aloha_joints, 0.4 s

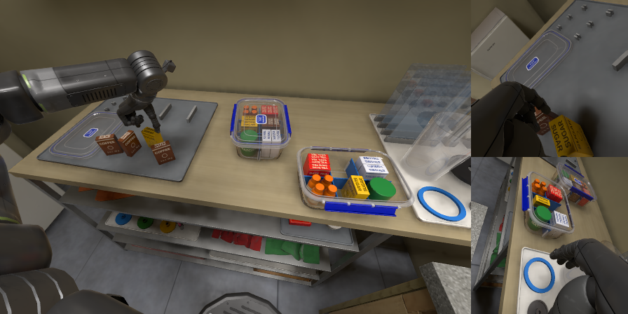R joints 97 71 -75 64 120 -99 -74, 460 -479 1021, 0 1 -100, 26 97 0, 96, tips 15 -12 123, 21 106 124, 4 106 125, -13 107 122, -28 104 102. L joints 117 63 -116 96 67 -101 117, 479 473 949, 0 0 -100, -4 -100 0, 42, tips 15 -8 124, 15 -86 125, 6 -43 74, -10 -40 66, -21 -39 60. Torso joints 247. Base. Head 19 43. Camera 110 27 1335, 63 24 -74, 33 -94 -3
[2.034, 1.099, -2.017, 1.681, 1.163, -1.756, 2.046, 0.43, 0.015, -0.008, 0.124, 0.015, -0.086, 0.125, 0.006, -0.043, 0.074, -0.010, -0.040, 0.066, -0.021, -0.039, 0.060, 1.693, 1.231, -1.302, 1.112, 2.097, -1.721, -1.300, 1.00, 0.015, -0.012, 0.123, 0.021, 0.106, 0.124, 0.004, 0.106, 0.125, -0.013, 0.107, 0.122, -0.028, 0.104, 0.102, 0.247, 0.000, 0.000, 0.000, 0.340, 0.751]

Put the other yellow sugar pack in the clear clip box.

[2.000, 1.098, -2.020, 1.685, 1.150, -1.731, 2.069, 0.43, 0.015, -0.008, 0.124, 0.016, -0.085, 0.125, 0.006, -0.044, 0.074, -0.010, -0.040, 0.066, -0.021, -0.039, 0.060, 1.693, 1.231, -1.302, 1.113, 2.097, -1.721, -1.300, 1.00, 0.015, -0.012, 0.123, 0.021, 0.106, 0.124, 0.004, 0.106, 0.125, -0.013, 0.107, 0.122, -0.028, 0.104, 0.102, 0.247, 0.000, 0.000, 0.000, 0.341, 0.751]
